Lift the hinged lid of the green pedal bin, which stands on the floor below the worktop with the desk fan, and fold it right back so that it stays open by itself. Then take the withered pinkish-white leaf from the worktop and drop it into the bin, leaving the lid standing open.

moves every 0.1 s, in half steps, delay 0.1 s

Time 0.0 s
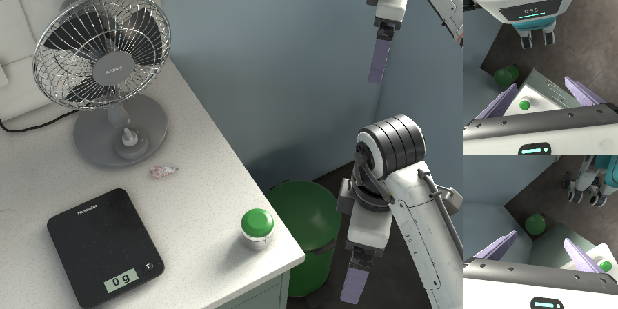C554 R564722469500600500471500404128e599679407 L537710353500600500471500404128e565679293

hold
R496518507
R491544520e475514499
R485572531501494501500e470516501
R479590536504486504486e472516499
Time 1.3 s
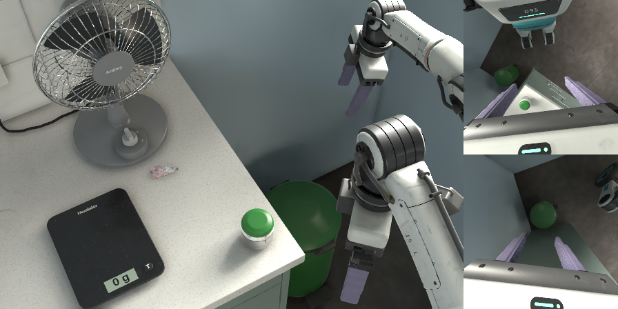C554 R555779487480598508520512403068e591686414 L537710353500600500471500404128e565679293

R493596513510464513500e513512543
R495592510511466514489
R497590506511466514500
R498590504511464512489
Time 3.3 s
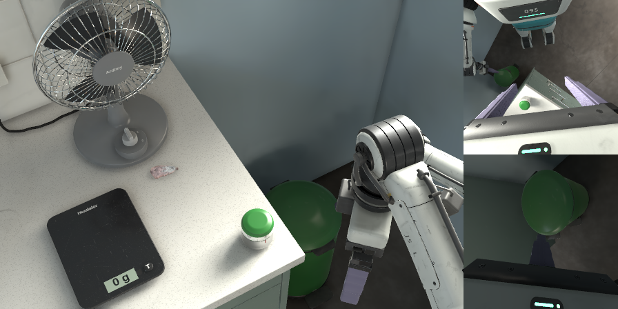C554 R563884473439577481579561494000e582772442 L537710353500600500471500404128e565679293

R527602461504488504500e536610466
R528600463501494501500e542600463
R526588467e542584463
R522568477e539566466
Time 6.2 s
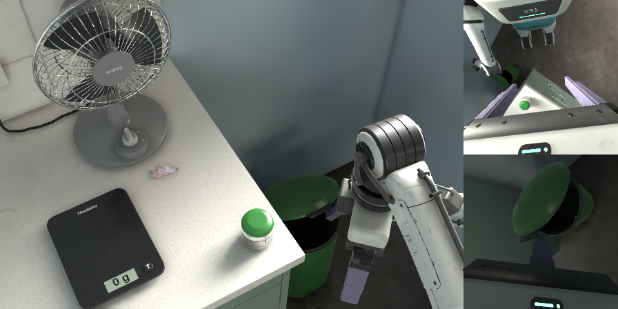C554 R552873473437578499577563488000e567773421 L538710353500600500471500404128e565679293

R457430565510512502500
R457436571510512502500
R457442577508512500500
R456450582508512500500
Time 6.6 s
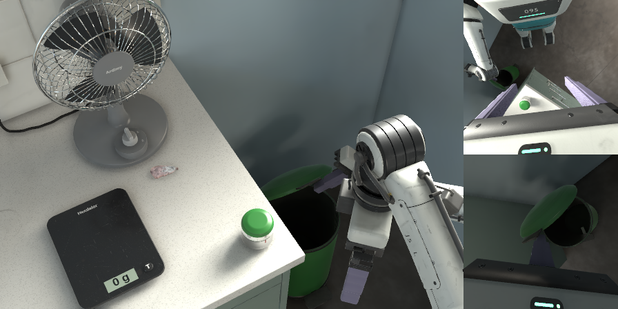C554 R542857490437577511575564484000e565764422 L538710353500600500471500404128e565679293

R455460584508512500500
R454472585508512500500
R456482582507510502500
R461492572504506502500
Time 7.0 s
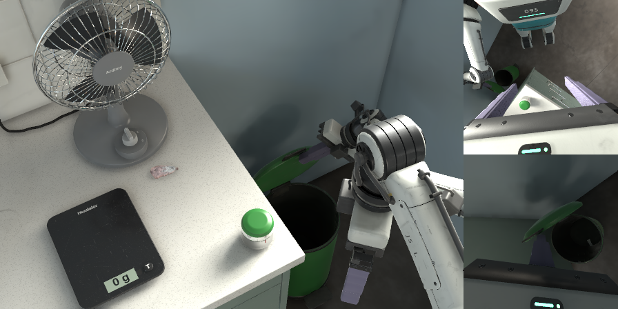C554 R533850506438576520574565482000e568762429 L538710353500600500471500404128e565679293

R470498559504504502500
R478502540
R484504529
R487504524
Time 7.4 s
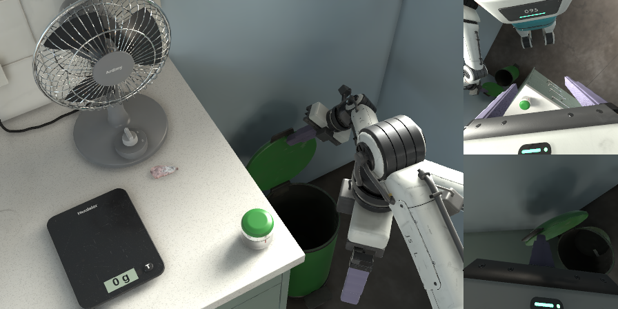C554 R527849517438575523573566482000e573765435 L538710353500600500471500404128e565679293

R492502515
R498500507
hold
hold
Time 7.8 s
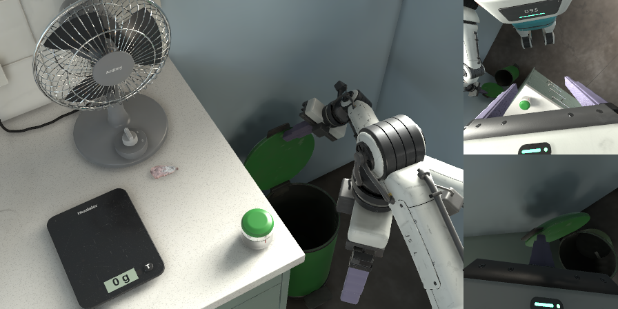C554 R526849520438575523573566482000e575766437 L537710353500600500471500404128e565679293

R510476485503498500500
R519450471507492499500
R510420466511486498500
R498404477514480498500
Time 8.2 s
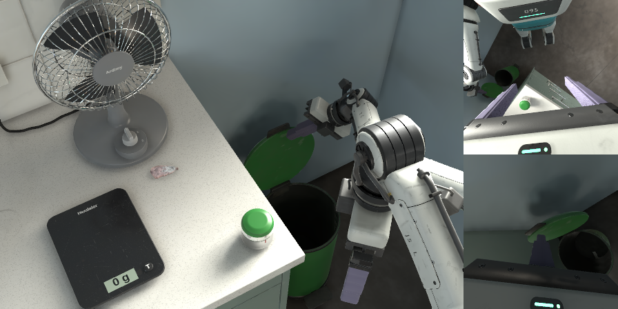C554 R528836515437574523575566491000e568758431 L537710353500600500471500404128e565679293

R485394487516476499500
R475392494517474498500
R469392496520472498500
R468394495521470496500
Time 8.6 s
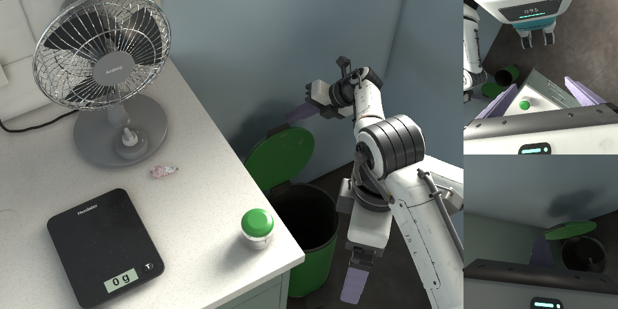C554 R524816513435573521575564512000e565747427 L537710353500600500471500404128e565679293

R466396493523470498500
R464400488521468499510
R462404483521468499500
R461408479523470498517
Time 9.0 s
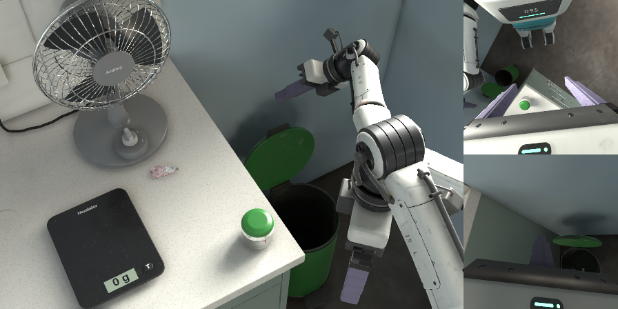C554 R516794511431570518570559540000e564738425 L538710353500600500471500404128e565679293

R456414473523470498500
R453420467521470499525
R453424462521470499500
R450428456523470498508
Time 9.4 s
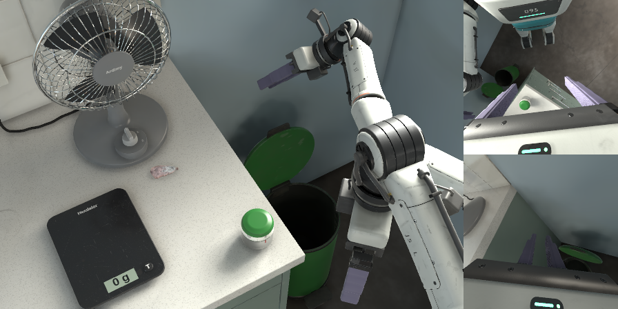C554 R505774503429569513558547567033e563731420 L538710353500600500471500404128e565679293

R446436449523470498500
R442442444523470498508
R440448439523470498500
R438456432521470499508
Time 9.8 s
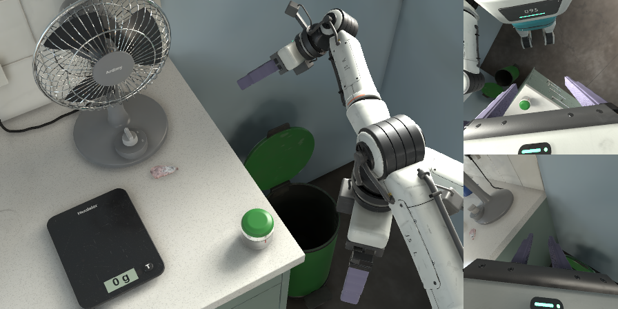C554 R492761490428569509541532585049e561727414 L537710353500600500471500404128e565679293

R437464425520470498500
R436472420520470498500
R432480416523470498500
R432488413521470499500
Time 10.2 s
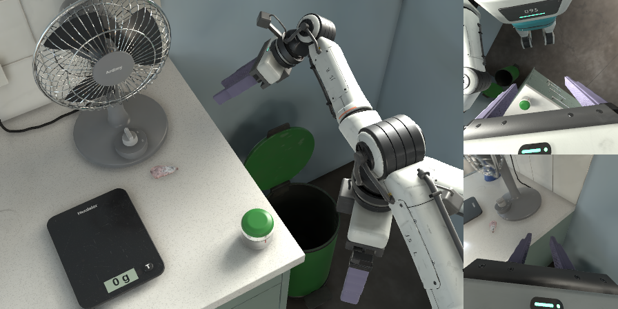C554 R478756472428569503520517597049e559726405 L538710353500600500471500404128e565679293

R433496412518472499500
R436500412518476499500
R436506409517478498500
R436510409514480498500
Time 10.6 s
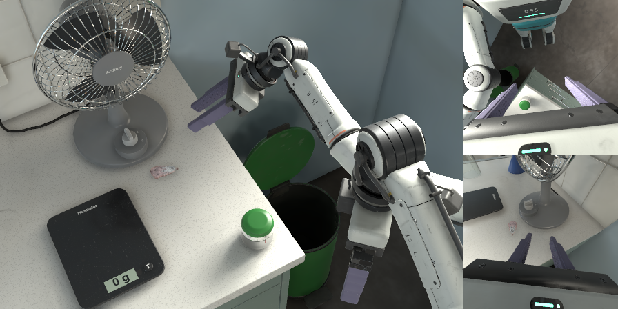C554 R465756455429570500504504600049e557728397 L537710353500600500471500404128e565679293

R438512413508486500500
R442512418504494502500
R451510431
R465506448
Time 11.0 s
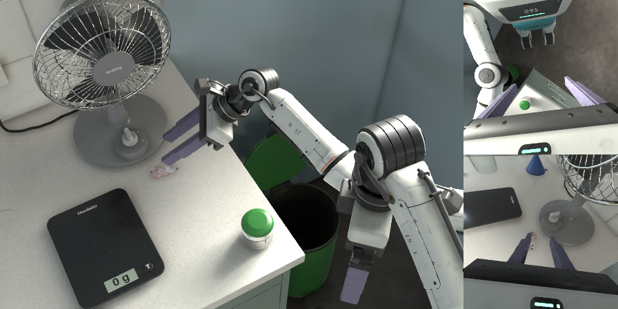C554 R452759436429570499498500600049e556730391 L537710353500600500471500404128e565679293

R481504474
hold
hold
hold
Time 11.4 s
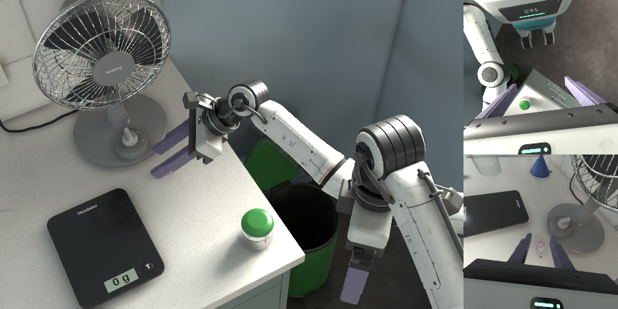C554 R450759434429570499498500600049e556731390 L537710353500600500471500404128e565679293

hold
hold
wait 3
R493514498500500497500
R485528495500500494500
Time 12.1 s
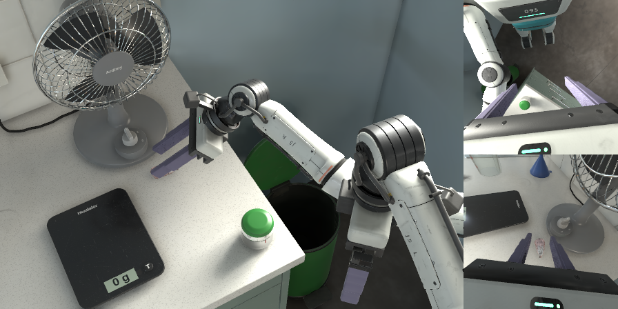C554 R450760434429571499498500600049e556731391 L538710353500600500471500404128e565679293

R485530495
R490524498500500497500
R496518498
R499514501
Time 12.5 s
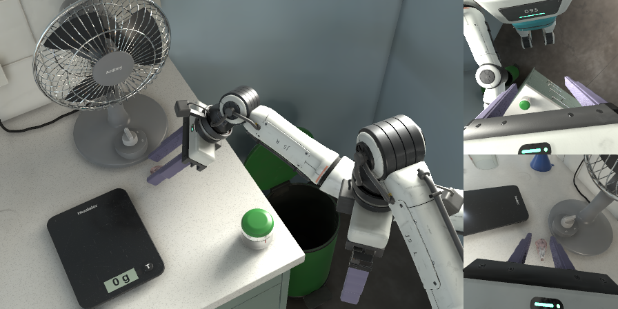C554 R448766433431572499498500600049e556733394 L537710353500600500471500404128e565679293

R497508494
R496502487500498500500
R495502477500494497500
R495502469500492497500
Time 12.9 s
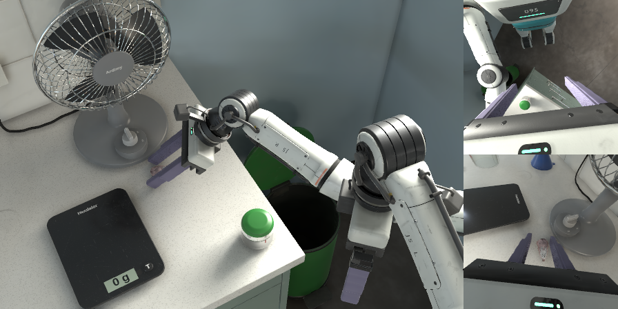C554 R447766431432573497496500600049e556733394 L538710353500600500471500404128e565679293

R501502466500490497500
R505502465500488497500
R511502468500488494500
R514502468500488492500
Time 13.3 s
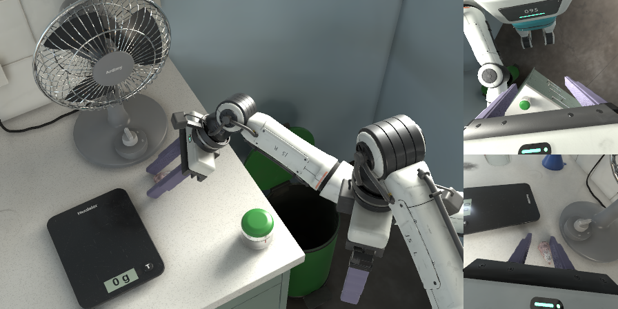C554 R448767424434575492488500599049e556733392 L538710353500600500471500404128e565679293

R516502471502488490500
R518502472502488490500
R519502474502488490500
R521502475502490490500
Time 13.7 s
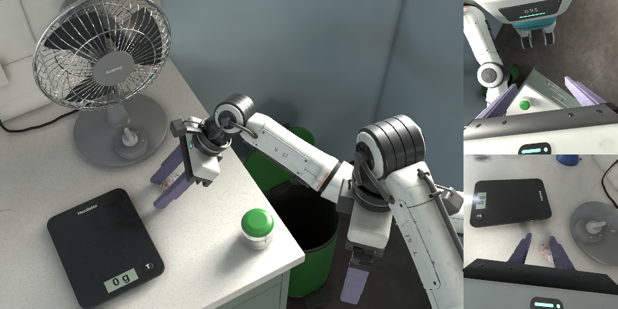C554 R452767417441580487478500598049e556731391 L538710353500600500471500404128e565679293

R519502477502490490500
R516500482503492492518
R510482493502498493500
R505464509500504497526
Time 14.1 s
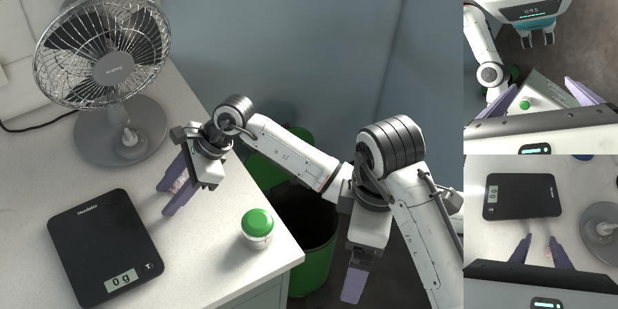C554 R455764414447583486475500597052e556730391 L537710353500600500471500404128e565679293

R510460534500516500500
R516472549500526500500
R516480546500526497500
R516486537500520497500
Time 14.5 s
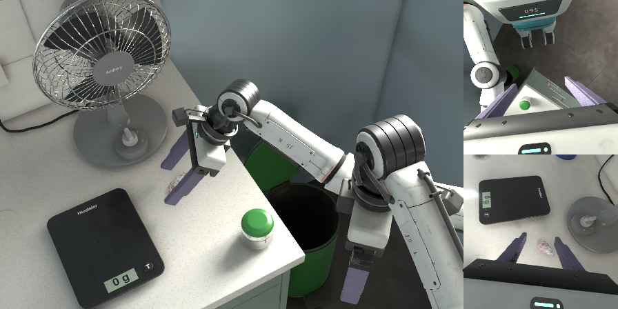C554 R458759422446584494489500599075e557726392 L537710353500600500471500404128e565679293

R511494526
hold
hold
hold
hold
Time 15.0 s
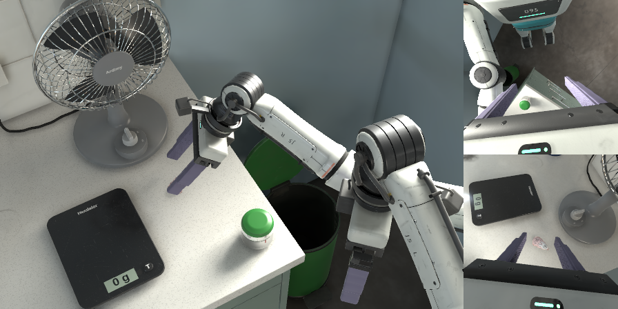C554 R459758426446584497494500600075e557726392 L537710353500600500471500404128e565679293

hold
R499500499
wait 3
R499504501500510500500
R496506504500516500500
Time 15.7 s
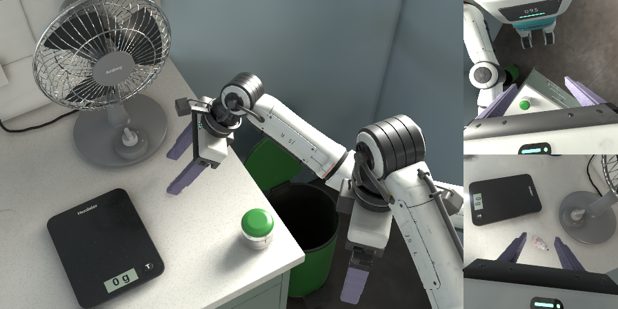C554 R459758426446584498497500600075e557726391 L538710353500600500471500404128e565679293

R497504503500512500500
Re496516501
Re494522508
Re495520510
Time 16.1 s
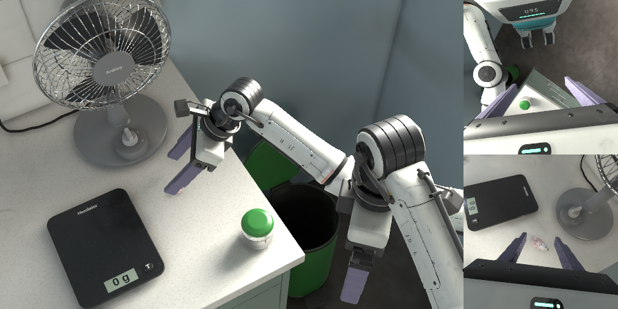C554 R459759426446584501502500600075e556730391 L538710353500600500471500404128e565679293

Re497518508
Re495518513
R499500501e497516517
R499504501500504500497e497516508
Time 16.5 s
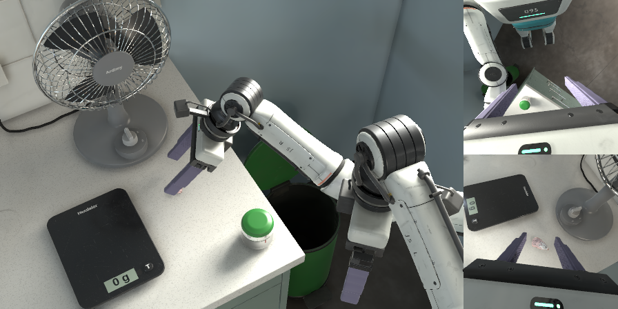C554 R459759426446584501502500600075e556733394 L538710353500600500471500404128e565679293

R498506504500516500500e496514496
R497508506499526499500
R498508507499532499500
R498510507500534500500
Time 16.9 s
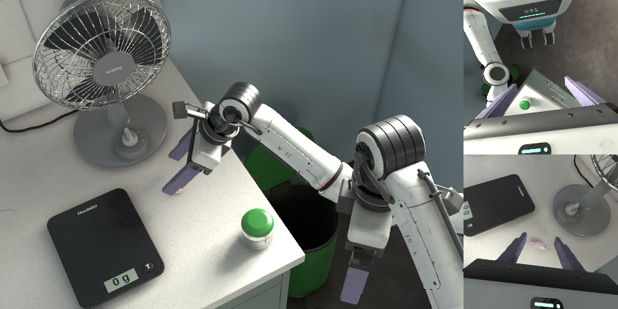C554 R458760427447585508516501599072e555735392 L537710353500600500471500404128e565679293

R500510506501534499500
R500512506500532497500
R500510506500528500500
R501512504500524500497
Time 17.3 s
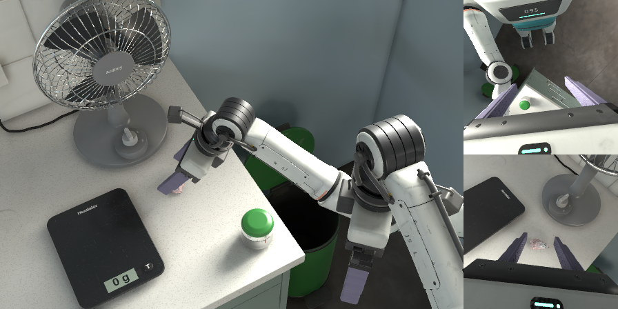C554 R458763429452585522542500591072e555736390 L538710353500600500471500404128e565679293

R501518501500516497500
R501520501
R501520501500502500500
R499516499
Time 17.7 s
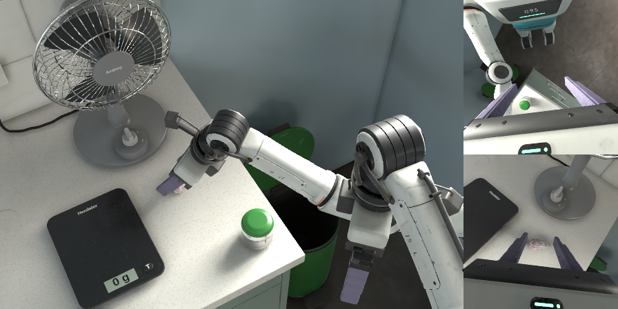C554 R458766429455585525549500587069e555738389 L538710353500600500471500404128e565679293

hold
hold
R500506500500500500496
hold
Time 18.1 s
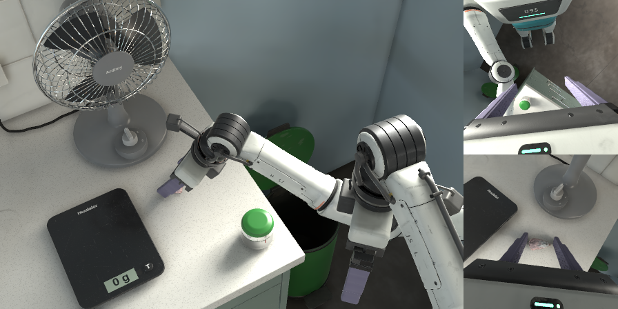C554 R458767429454585526549500587065e555739388 L538710353500600500471500404128e565679293

R500506500499500499496
hold
R500506500500500500496
R499506499
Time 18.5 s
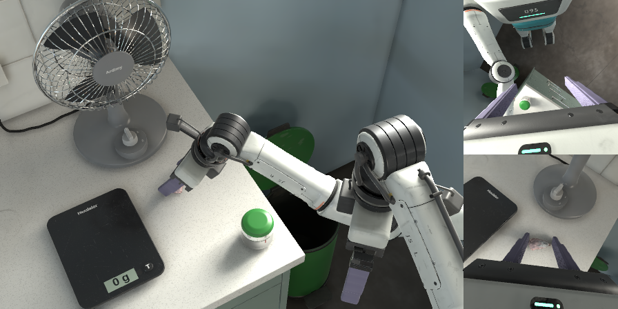C554 R459767429454585526549500587059e555739388 L538710353500600500471500404128e565679293

R499506499499498499496
hold
R499506499499500499496
R499506499500500500506e497508506
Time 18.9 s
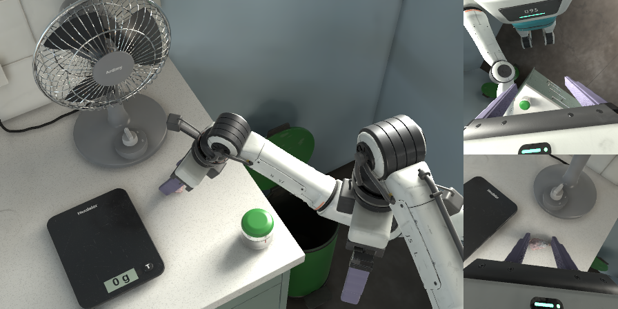C554 R459767429454585526549500587057e555738389 L538710353500600500471500404128e565679293

R499506499500500500506e498516510
R499506501500500500506e498512513
Re500512514
R500498500499498499506
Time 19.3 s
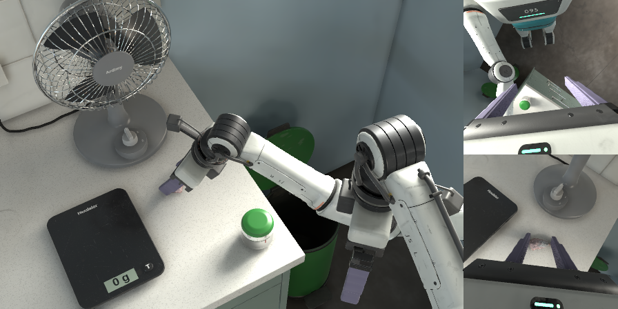C554 R458767429454585526549500587055e555741391 L538710353500600500471500404128e565679293

R504480499
R514458495500500500500
R531448492
R534458493
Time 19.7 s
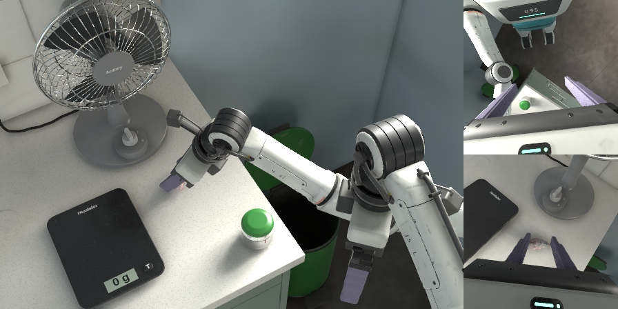C554 R462760428454585525549500587055e555739389 L538710353500600500471500404128e565679293

R521480496500500500506e497508494
Le500500500
hold
hold
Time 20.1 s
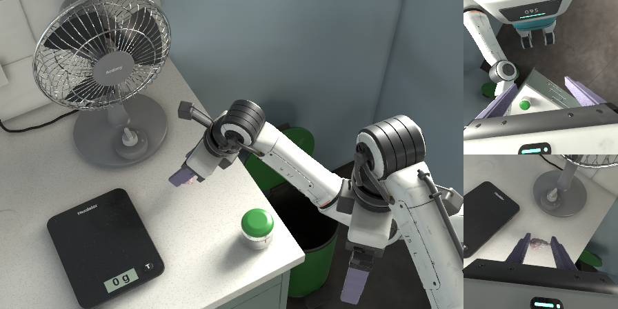C554 R464757427454585525549500587054e554741388 L537710353500600500471500404128e565679293

hold
R510494529
R525486559
R539484582
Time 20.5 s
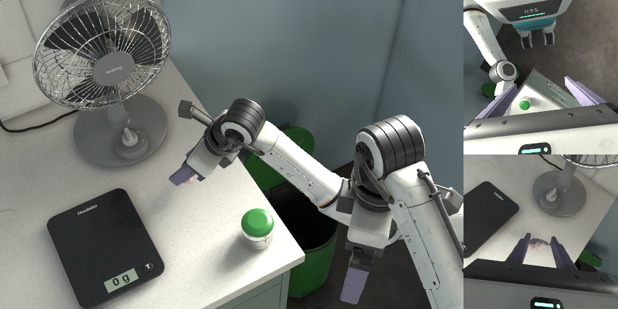C554 R467756433454585525549500587054e555741391 L537710353500600500471500404128e565679293

R547486593
R551494598e503510552
R552504596
R552514594
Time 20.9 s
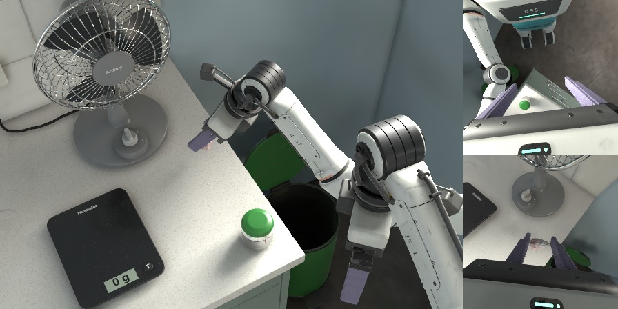C554 R476754452454585525549500587054e555743400 L537710353500600500471500404128e565679293

R554522589e505516528
R558536585500500497500e504516519
R559550577e502522520
R557562567497498497500e504526516
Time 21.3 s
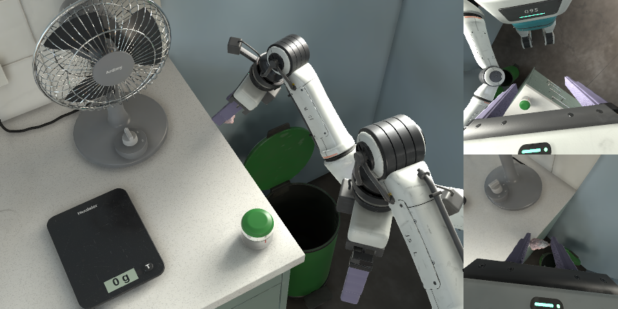C554 R490762473454585525548501588054e556747406 L538710353500600500471500404128e565679293

R558574558496496496500e504528516
R555582547495494494500
R553588538495494494500e507538513
R549592531495494494500e505532506
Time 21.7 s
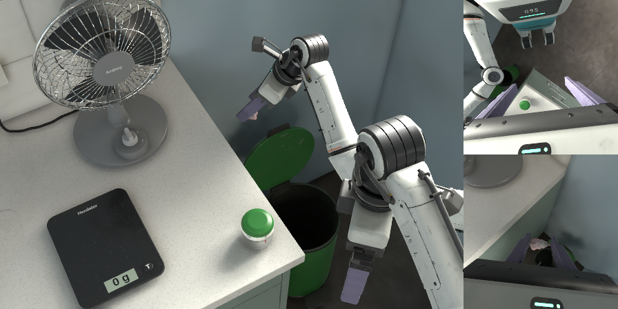C554 R501777483456587520545502589054e558755409 L537710353500600500471500404128e565679293

R547596521495494494500e508542509
R543600514495492494500
R542602510493492493500
R539602507492494494500e511538506
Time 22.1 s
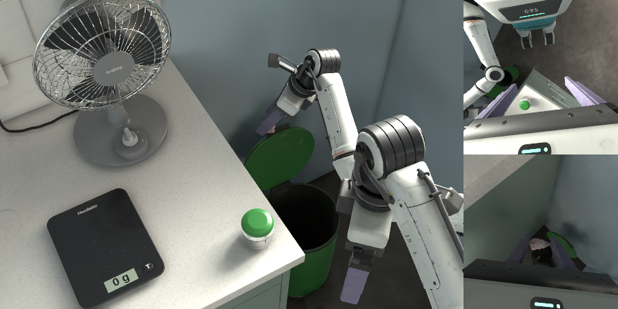C554 R512801487459590512539505592054e560765411 L537710353500600500471500404128e565679293

R538602503492494494500e510532502
R538602500493492493500e514538503
R540604501495492494500e518544508
R538604500493492496500
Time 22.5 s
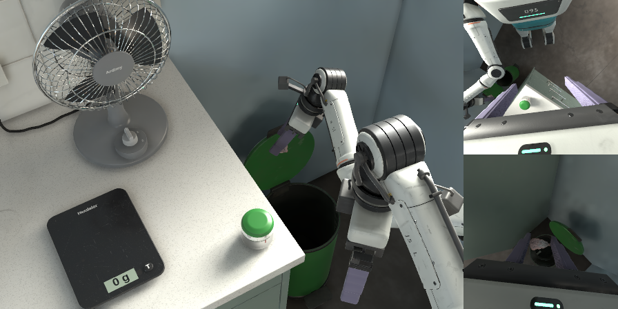C554 R521824488462592505534509593054e563773412 L537710353500600500471500404128e565679293

R538602500493492496500
R538602503495494494500
R538604503496494496500
R537604501496496496500
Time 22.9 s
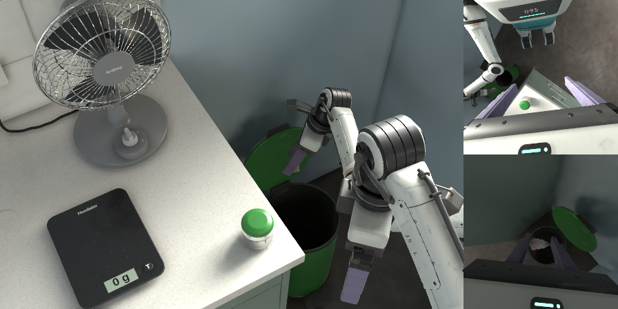C554 R529846488465594499530512595054e569783416 L537710353500600500471500404128e565679293

R537602501497496497500e525528518
R532602502499498499500e525526518
R530604502e529532519
R525606501500500500500e530524524
